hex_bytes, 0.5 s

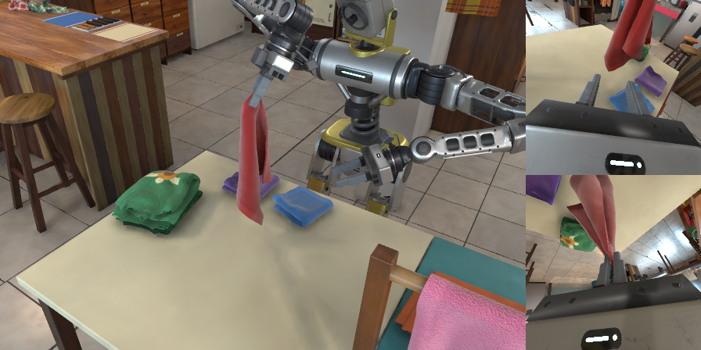R -19 443 958, -45 85 -27, 34 -12 -93, 3. L 194 636 932, -94 35 -4, -5 0 100, 46. Base. Camera 1659, 0 56 83, 100 -1 0

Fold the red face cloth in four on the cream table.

84B82B7FE68F60548EFAB80080080080080080095E800800800
